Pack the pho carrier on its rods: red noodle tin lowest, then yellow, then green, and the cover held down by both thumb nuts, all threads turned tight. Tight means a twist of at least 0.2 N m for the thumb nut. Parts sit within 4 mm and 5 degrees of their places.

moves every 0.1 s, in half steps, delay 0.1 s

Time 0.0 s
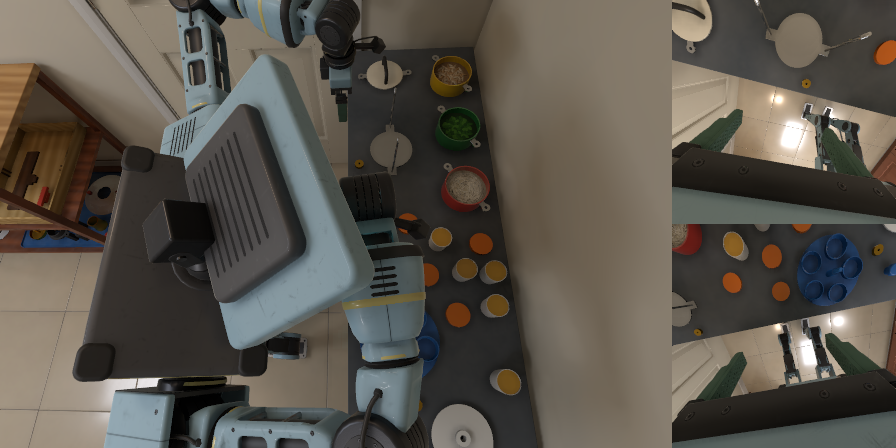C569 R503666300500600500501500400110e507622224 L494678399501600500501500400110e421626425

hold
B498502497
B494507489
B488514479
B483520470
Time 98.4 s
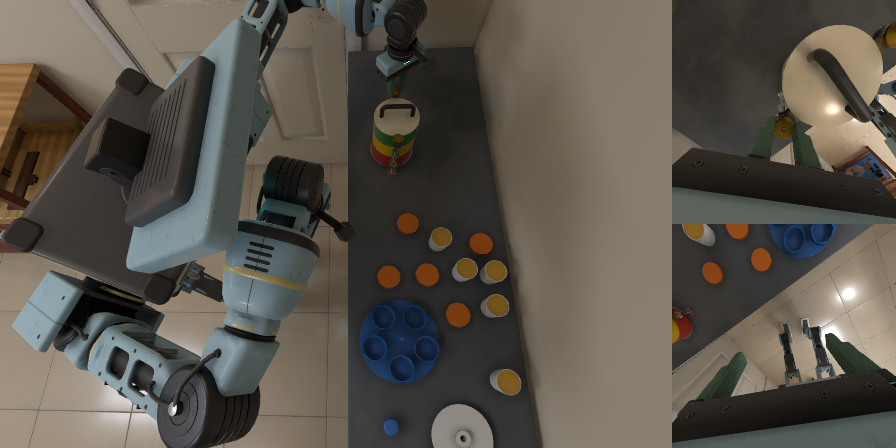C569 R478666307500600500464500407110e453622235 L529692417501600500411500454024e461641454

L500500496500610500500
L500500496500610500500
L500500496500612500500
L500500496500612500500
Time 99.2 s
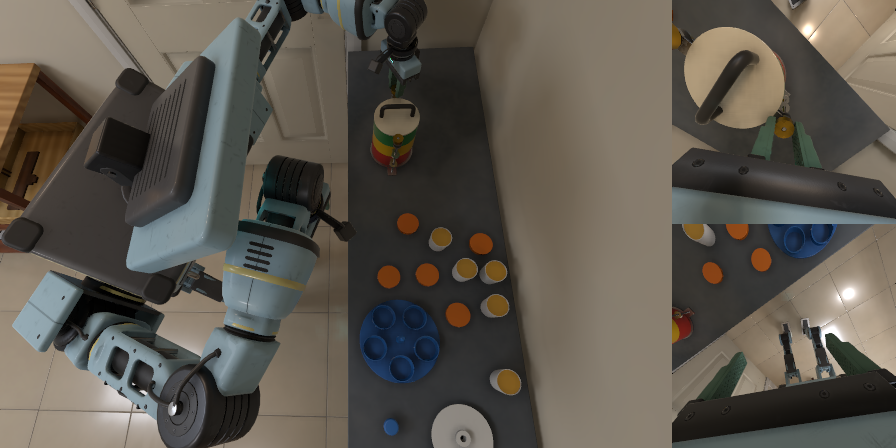C569 R478666307500600500464500407110e453622235 L529692417501600500464501593024e462647454

L500500496500602500500
L500500498500564500500
hold
hold
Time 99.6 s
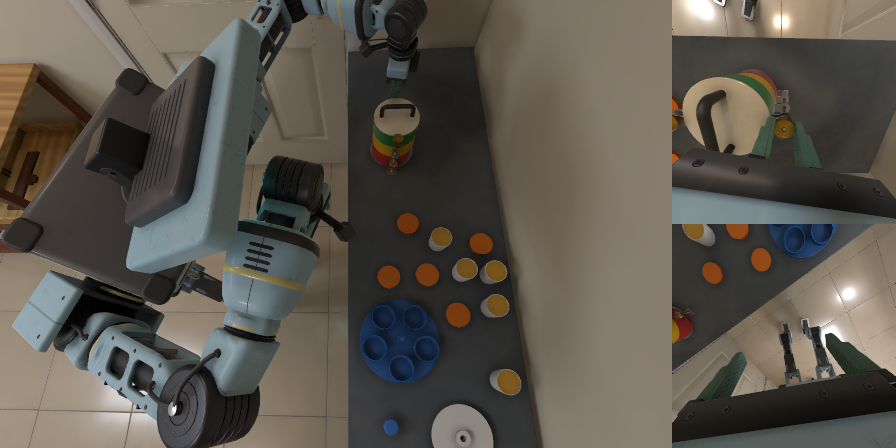C569 R478666307500600500464500407110e453622235 L529692417501600499523500597024e462648455

L500500496500500500500
hold
hold
L500500498500482500513
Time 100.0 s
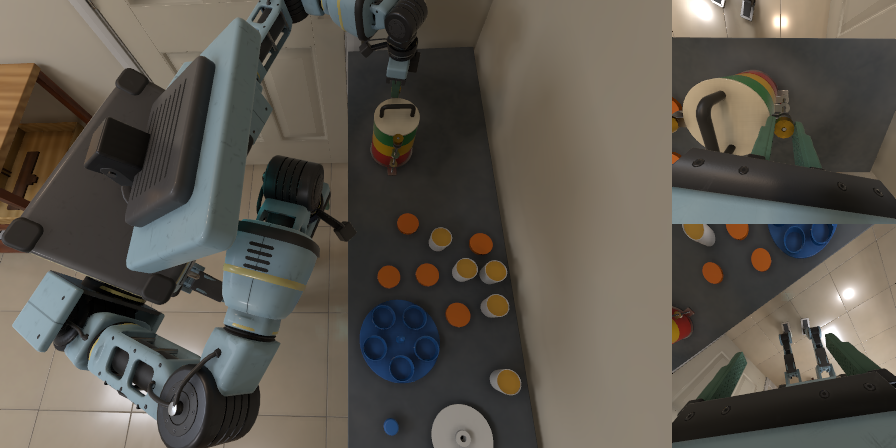C569 R478666307500600500464500407110e453622235 L529692417500600500523500597024e462649454

L500500498500458500500
L500500498500426500500
L500500498500398500500
L500500500500388500500
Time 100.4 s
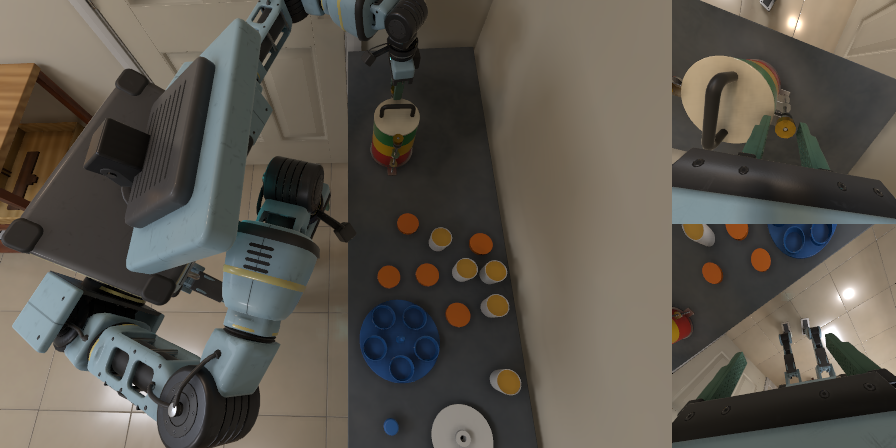C569 R478666307500600500464500407110e453622235 L529692416501600500482501598037e462648454

L500500500500384500500
L500500500500384500500e498482498
L498500500500384500500
L498500500500384500500
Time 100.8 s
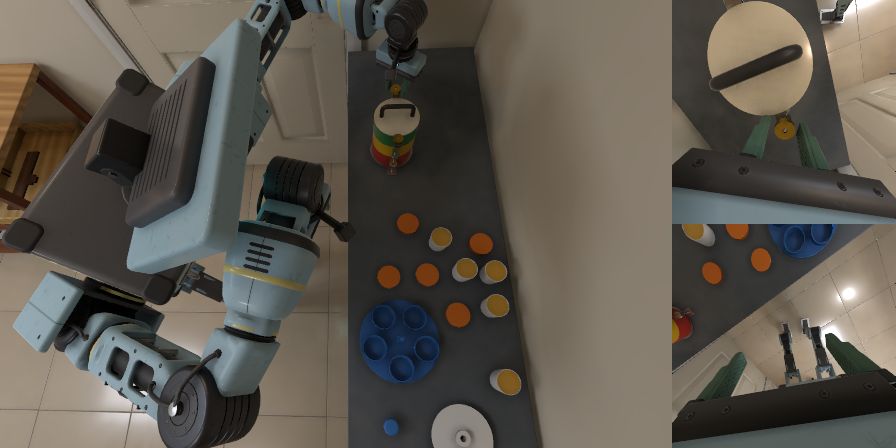C569 R478666307499600500464500407110e453622235 L529692416501600500412501547037e462646454

L500500500500386500500
L502500500498384500500
L500500502498384500500
L498500502500384500500
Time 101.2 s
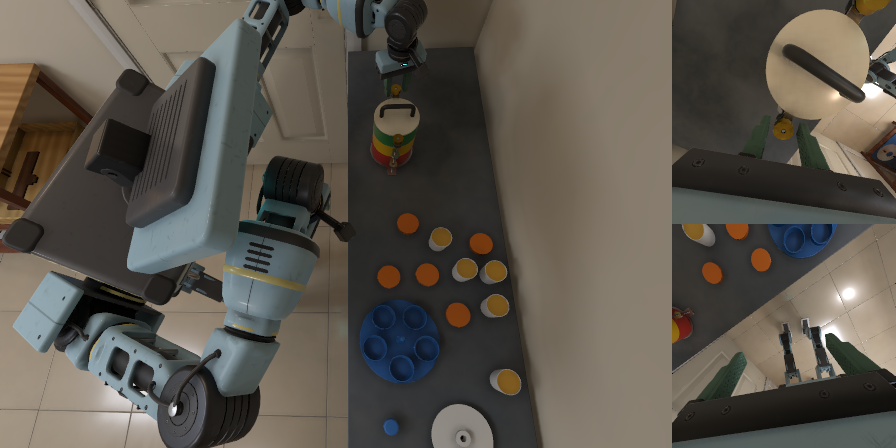C569 R478666307500600500464500407110e453622235 L529692416501600499408500461037e461643454

L500500500500384500500
L500500500500384500500e498474494
L500498500500386500500
L500500500500384500500
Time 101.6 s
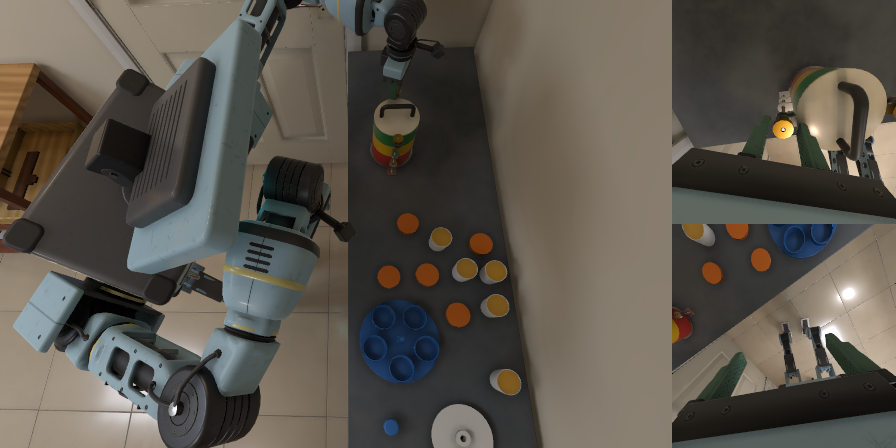C569 R478666307499600500464500407110e453622235 L529692416501600500471500404037e461638453

L500500500498384500500
L500500500498382500500
L500500500500384500500
L500500500500384500500e499464488
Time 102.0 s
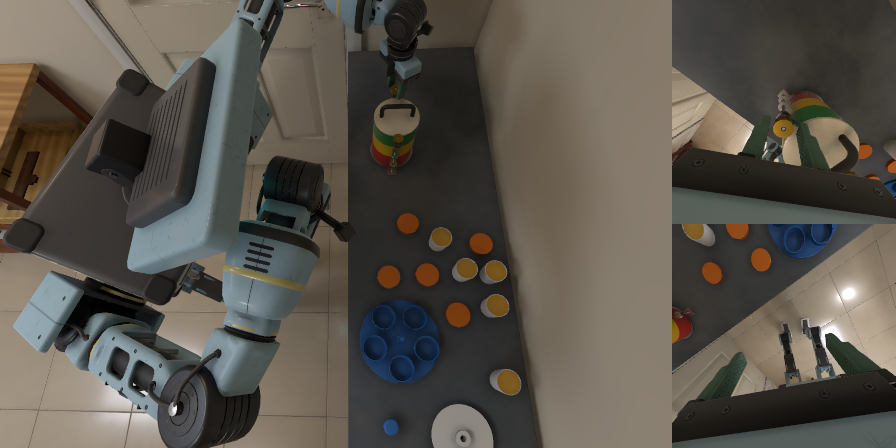C569 R478666307500600500464500407110e453622235 L529692416501600499557499418037e460632452

L500500500500384500500
L500500500500384500500
L500500500498384500500
L500498502498384500500e497460480
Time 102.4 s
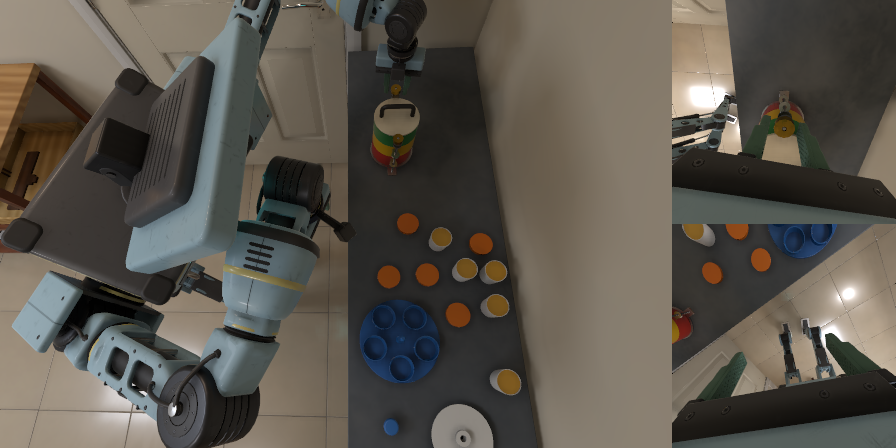C569 R478666307500600500464500407110e453622235 L529692416500600500600500492037e460625449

L500500502500392500500
L500500500500434500500
L500500500500478500500
L500500500
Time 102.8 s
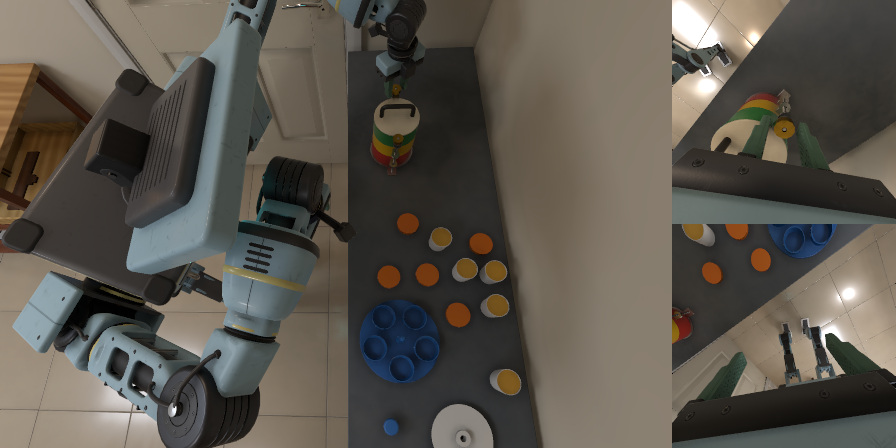C569 R478666307500600500464500407110e453622235 L529692416500600499585500553037e460618445

hold
L500498498500502500463
hold
L500500500500500500500
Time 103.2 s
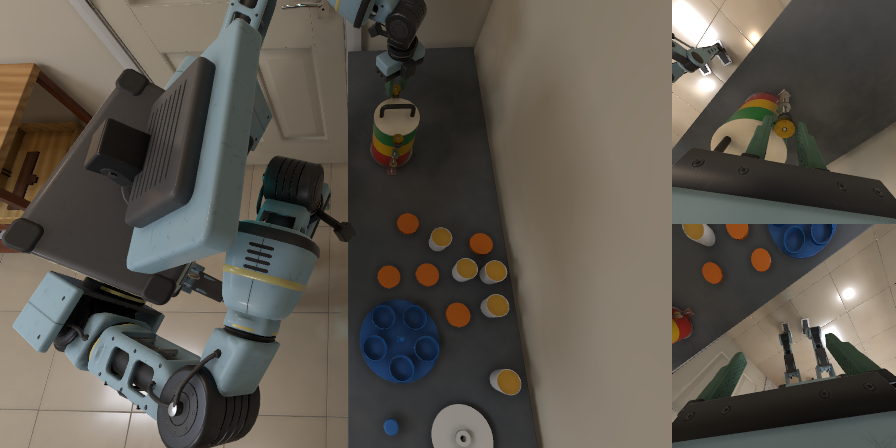C569 R478666307500600500464500407110e453622235 L529692416500600499585500553033e460618445

hold
L500500500500508500500
L500500500500546500500
L500502500500588500500
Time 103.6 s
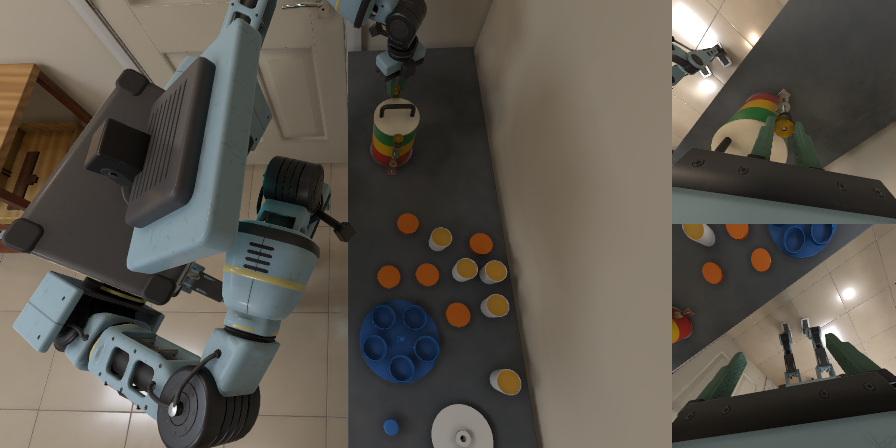C569 R478666307500600500464500407110e453622235 L529692416500600499586500551025e460618445

L500502500500608500500
L500502500500612500500
L500502500500610500500
L500502500500610500500
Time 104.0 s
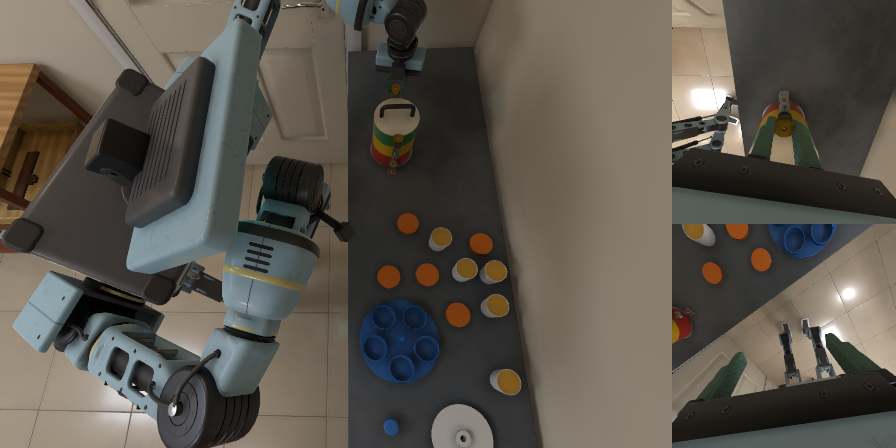C569 R478666307500600500464500407110e453622235 L529692416500600500595500468024e460625449

L502502500500610500500
L502502500500610500500e503524508
L502502500500610500500
L502502498500610500500
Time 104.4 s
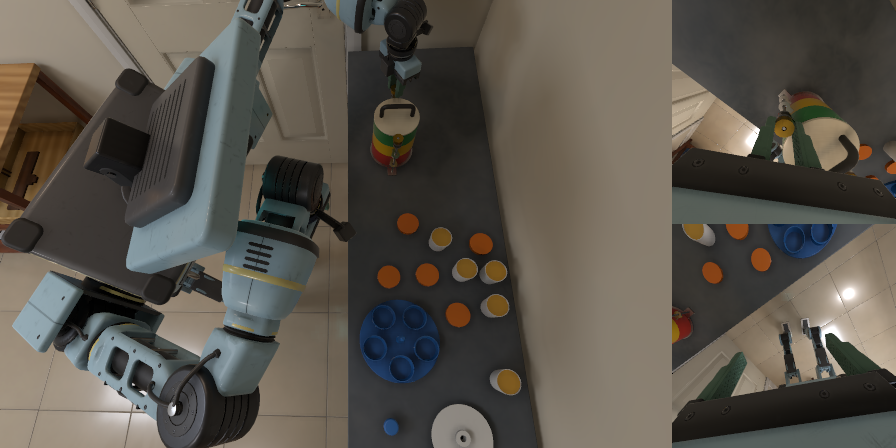C569 R478666307500600500464500407110e453622235 L529692417500600500539500408024e460632452

L502502498500612500500
L502502498498612500500
L502502498498610500500
L502502496500610500500
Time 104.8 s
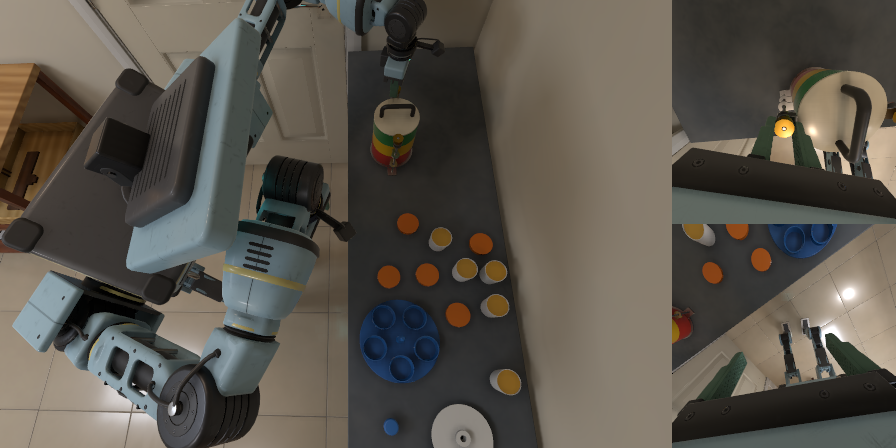C569 R478666307500600500464500407110e453622235 L529692417500600500457500410024e461638453

L502502496500610500500
L502502496498612500500
L502502496498610500500
L502502496498612500500
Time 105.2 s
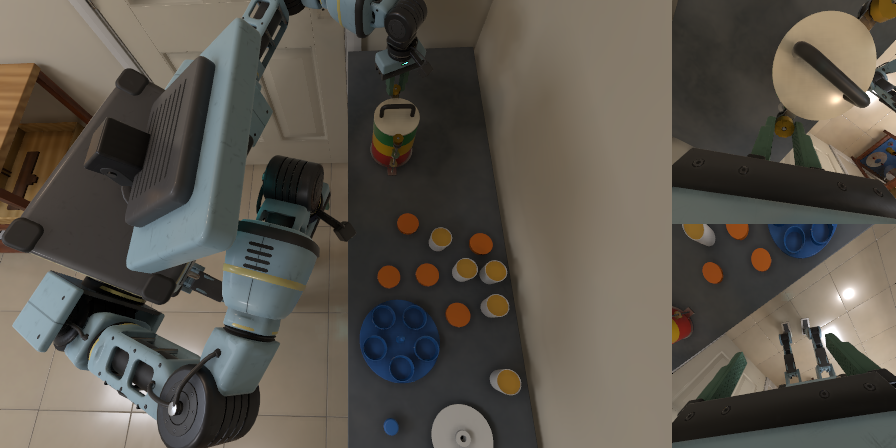C569 R478666307500600500464500407110e453622235 L529692417500600500404500472024e461643454

L502502496498610500500
L500502496498610500500
L500502496498610500500
L500502494500610500500
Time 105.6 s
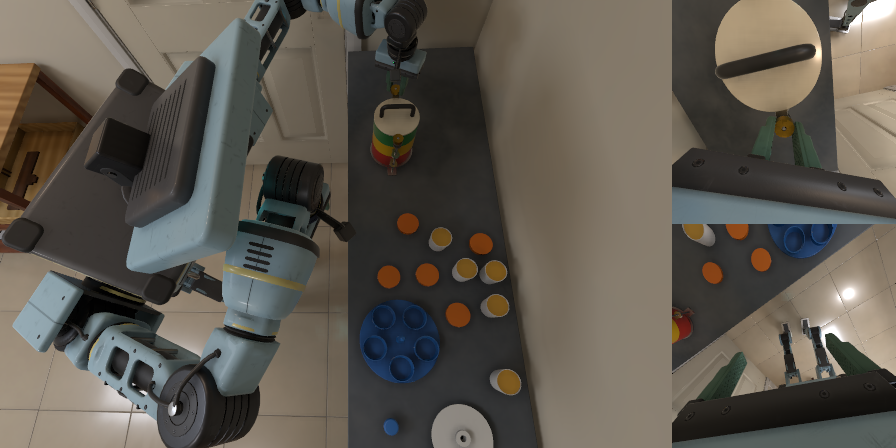C569 R478666307500600500464500407110e453622235 L529692417501600500416501554024e462646454

L500502496500610500500
L500502496498610500500
L500502496500610500500
L500502496500604500500
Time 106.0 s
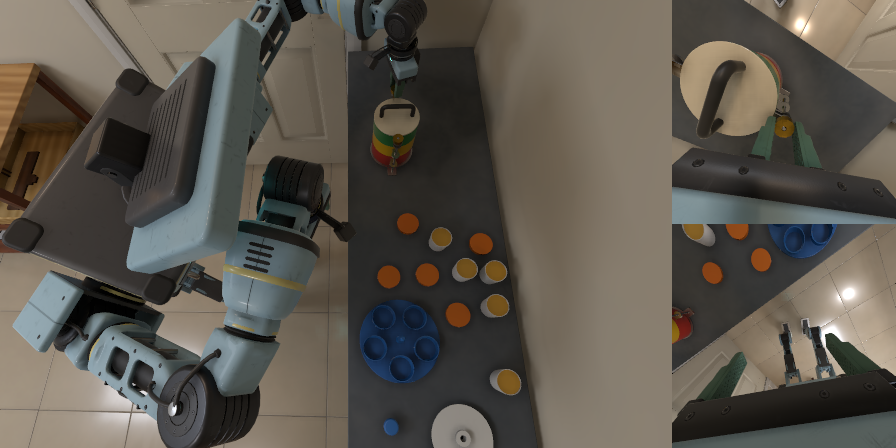C569 R478666307500600500464500407110e453622235 L529692417501600500484500599024e462647455

L500502496500564502500
hold
L500500498498502500500
hold
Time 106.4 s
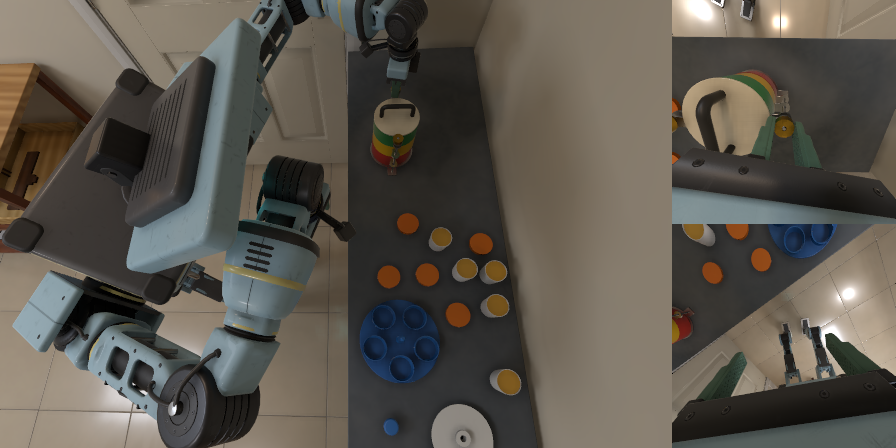C569 R478666307500600500464500407110e453622235 L529692417500600500523500597024e463650454

hold
L500500496500482500513
L500500496500460500500
L500500498498428500500
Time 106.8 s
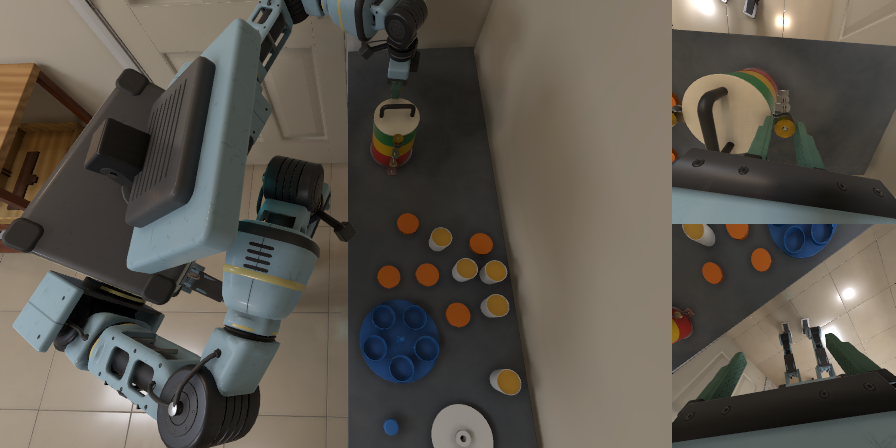C569 R478666307500600500464500407110e453622235 L529692416501600500513500599036e463649454

L500500502498398500500
L500502502500386500500
L500500500500384500500
L500500500500384500500e498482498
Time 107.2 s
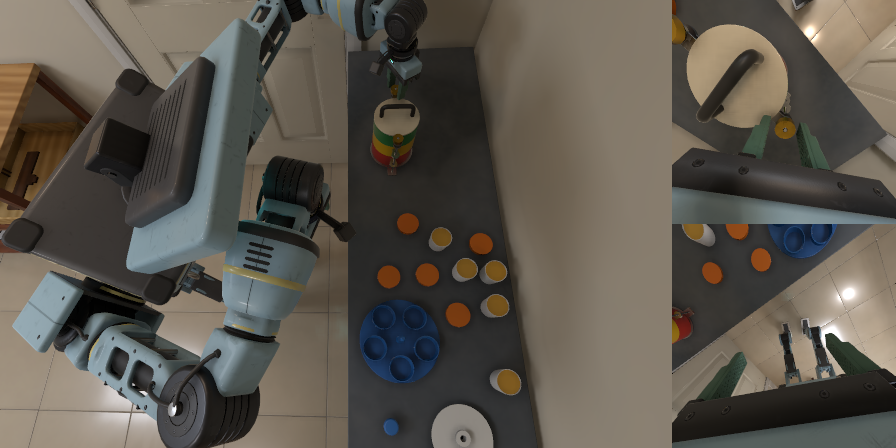C569 R478666307500600500464500407110e453622235 L529692416501600499450501587037e462648454

L500500500500384500500
L498500500500384502500
L500498500500384500500
L500500500500384500500
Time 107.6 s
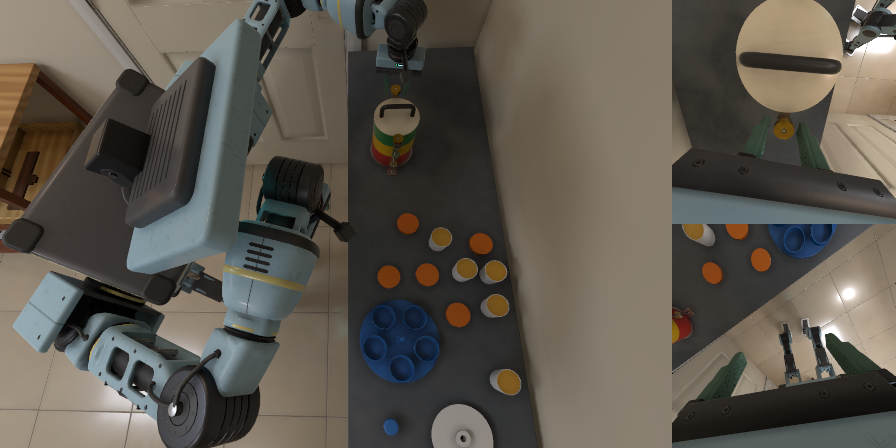C569 R478666307500600500464500407110e453622235 L529692416500600500400500505037e462644454

L500500500498384500500
L500500500500384500500
L500500500500382500500
L500500500500384500500
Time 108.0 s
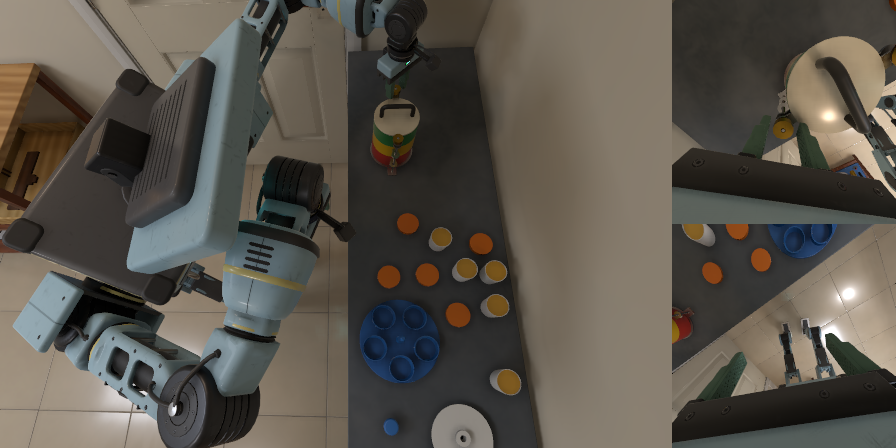C569 R478666307500600500464500407110e453622235 L529692416501600500434500425037e461641454

L500500500500386500500e496470494
L500500500498384500500
L500500500498384500500
L500500500500384500500
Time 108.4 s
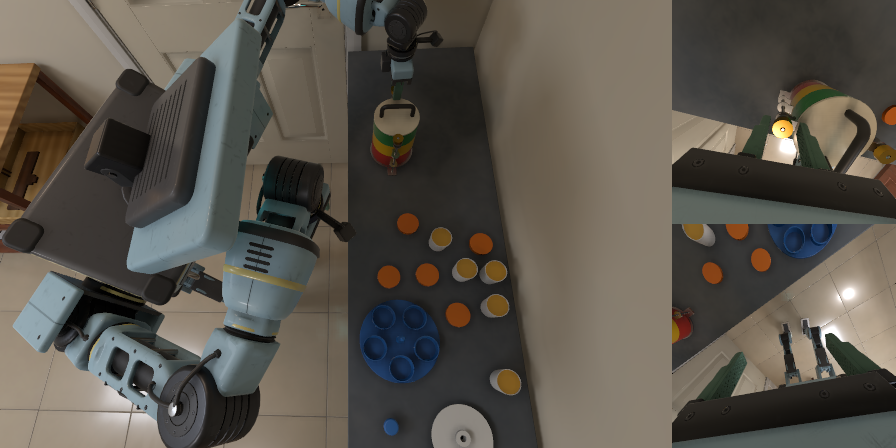C569 R478666307500600500464500407110e453622235 L529692416500600499516499401037e461635453

L500500502500384500500
L500500500500384500500
L500500500500384500500
L500500500500384500500e497462486
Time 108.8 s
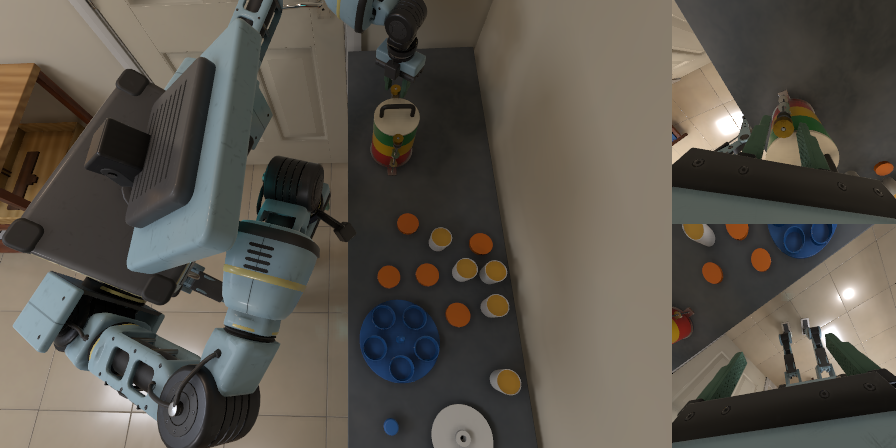C569 R478666307500600500464500407110e453622235 L529692416500600500587499450037e460630451

L500500500500384500500
L500498500500384500500
L500500500498392500500
L500500500500434498500
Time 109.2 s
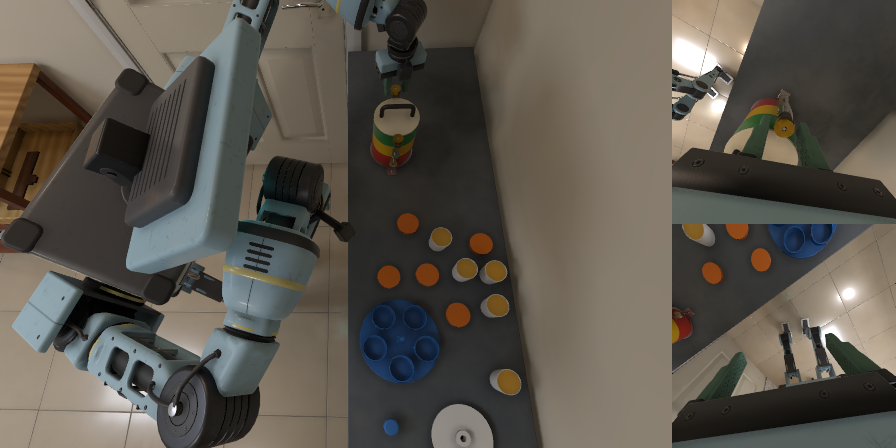C569 R478666307500600500464500407110e453622235 L529692416500600500594500535037e460622447

L500500500500478500500
L500500500500496500500
hold
hold
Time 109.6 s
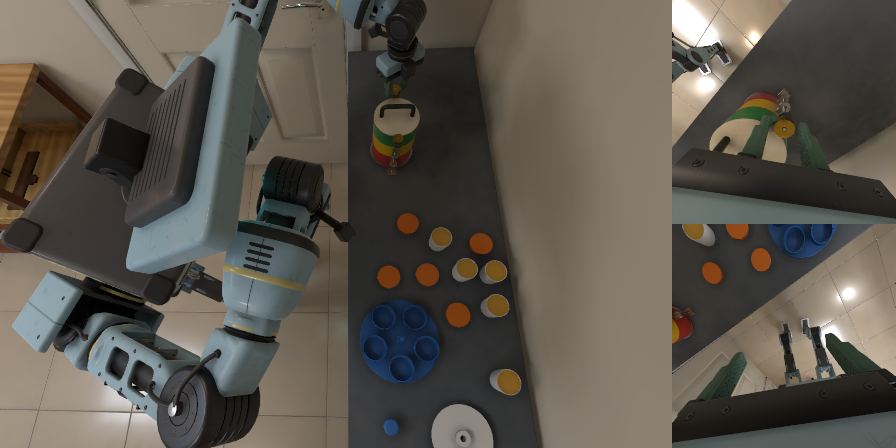C569 R478666307500600500464500407110e453622235 L529693416500600499585500553037e460619446

L498500500500502500463
hold
L500500500
hold
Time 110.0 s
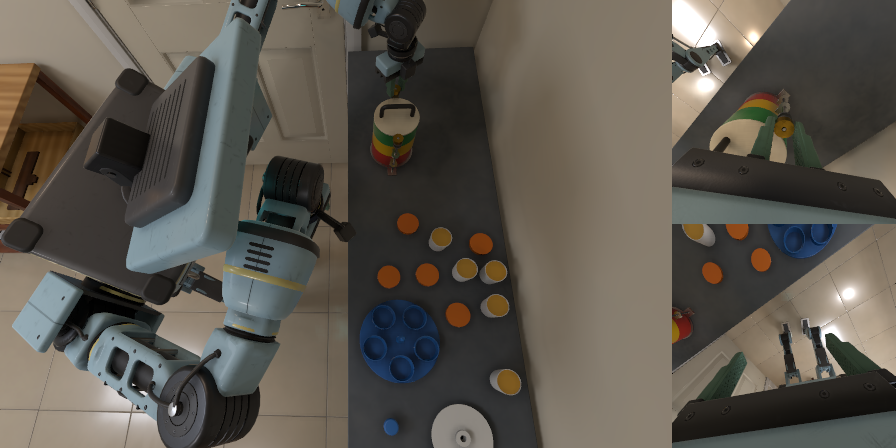C569 R478666307500600500464500407110e453622235 L529692416501600500585500553025e460619446

L500500500500506500500
L500500500500544500500
L500500500500586500500
L500500500500604500500
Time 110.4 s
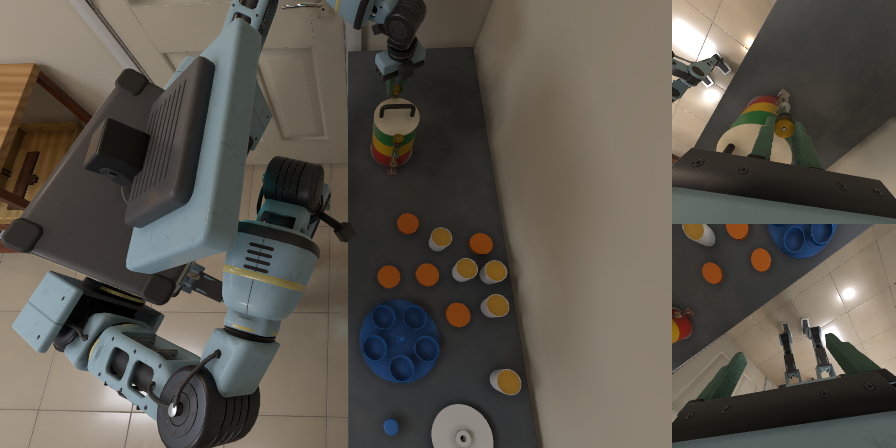C569 R478666307500600500464500407110e453622235 L529692416501600500595500531024e460621447

L500500500500608500500e501528512
L500500500500608500500
L500500500500606500500
L502500500500608500500
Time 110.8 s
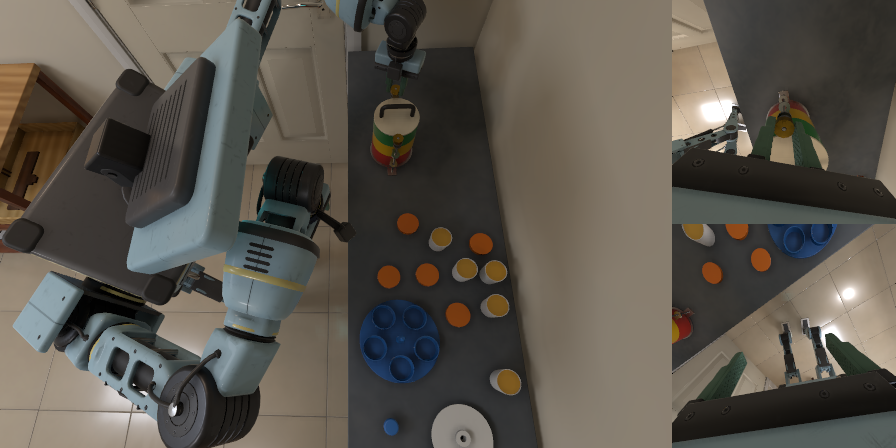C569 R478666307500600500464500407110e453622235 L529692416501600499588499452024e460628450

L502500498500608500500
L502500498500606500500
L502500498500606500500
L502500498500608500500
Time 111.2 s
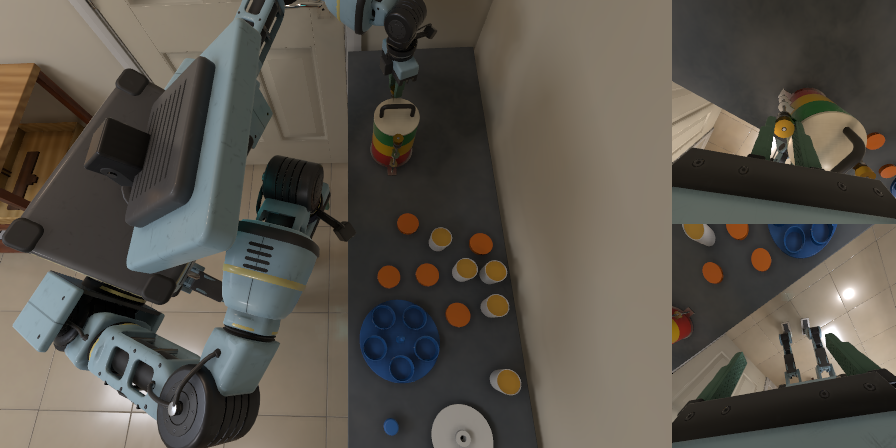C569 R478666307500600500464500407110e453622235 L529693417500600499524499403024e460634452

L502500498500608500500
L502500498500606498500
L502500496500608498500e502512502
L502500496500608500500
